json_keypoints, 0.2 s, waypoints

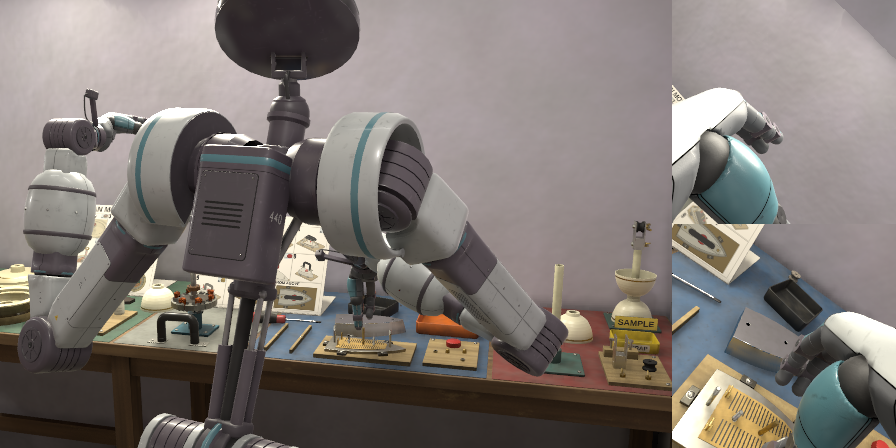R 564 65 95, 1 -1 -100, 97 23 0, 61, tips 21 17 153, 34 99 154, 9 99 154. L 377 544 560, 84 -52 -14, -54 -83 -11, 119, tips 21 13 152, 30 -130 154, 6 -130 154. Base. Camera -996 -633 677, 88 43 -20, 44 -90 0
{"right": {"points": [563.0, 66.1, 214.8, 524.2, 55.9, 94.6, 603.2, 74.6, 94.9], "thumb": [21.0, 17.3, 153.0], "index": [33.7, 99.1, 154.4], "middle": [8.7, 98.6, 154.4]}, "left": {"points": [276.0, 607.2, 577.6, 339.1, 486.2, 553.0, 414.2, 602.3, 567.7], "thumb": [21.4, 13.5, 151.9], "index": [29.9, -129.6, 153.6], "middle": [5.8, -130.1, 154.5]}, "base": [0.0, 0.0, 0.000]}

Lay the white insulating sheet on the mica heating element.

{"right": {"points": [563.2, 66.3, 221.8, 524.1, 55.8, 101.7, 603.2, 74.6, 101.8], "thumb": [20.9, 17.4, 153.0], "index": [33.8, 98.8, 154.4], "middle": [8.7, 98.5, 154.4]}, "left": {"points": [276.1, 607.1, 577.7, 339.2, 486.1, 553.0, 414.4, 602.1, 567.8]}}
